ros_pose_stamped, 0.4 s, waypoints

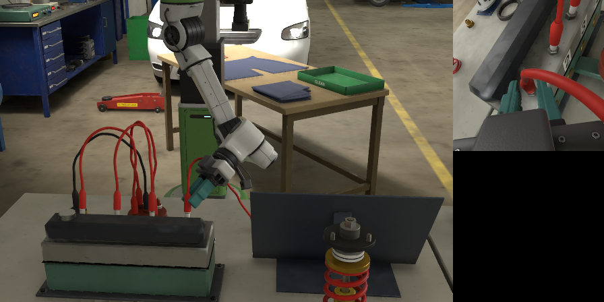R 901 104 960, 61 -56 -55, -77 -59 -25, 25. Base. Camera 2138 318 1578, -93 -9 -36, -9 100 -1
pose: {position: {x: 0.9009, y: 0.1040, z: 0.9605}, orientation: {x: 0.763, y: -0.440, z: 0.461, w: 0.104}}
gripper: {position: 0.0249}
base: {forward: 0.0000, left: 0.0000, turn_left: 0.000}

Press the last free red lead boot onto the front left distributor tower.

pose: {position: {x: 0.8642, y: 0.1272, z: 0.9762}, orientation: {x: 0.768, y: -0.459, z: 0.436, w: 0.097}}
gripper: {position: 0.0359}
base: {forward: 0.0001, left: 0.0000, turn_left: 0.000}
